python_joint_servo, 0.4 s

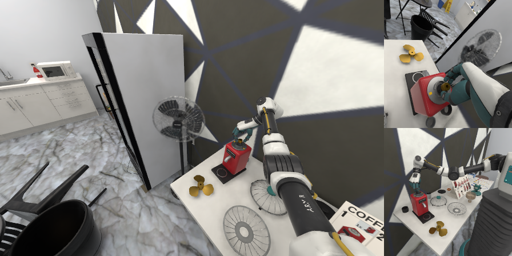R joints 61 33 51 56 -104 -69, 569 -437 253, 0 1 -100, 51 86 1, 26, tips 15 26 124, 24 68 125, 7 68 126, -10 40 66, -21 39 59. Torso joints 404. Base. Camera 83 -27 725, 80 -20 -57, -24 -97 0
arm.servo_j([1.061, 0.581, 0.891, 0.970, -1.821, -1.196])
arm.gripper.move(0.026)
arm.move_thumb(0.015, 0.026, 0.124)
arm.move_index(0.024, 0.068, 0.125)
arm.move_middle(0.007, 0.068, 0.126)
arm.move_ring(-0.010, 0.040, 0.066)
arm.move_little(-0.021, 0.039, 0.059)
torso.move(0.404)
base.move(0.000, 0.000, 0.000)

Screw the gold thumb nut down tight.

arm.servo_j([1.061, 0.581, 0.891, 0.968, -1.820, -1.195])
arm.gripper.move(0.002)
arm.move_thumb(0.015, 0.038, 0.123)
arm.move_index(0.024, 0.063, 0.124)
arm.move_middle(0.006, 0.060, 0.124)
arm.move_ring(-0.010, 0.040, 0.065)
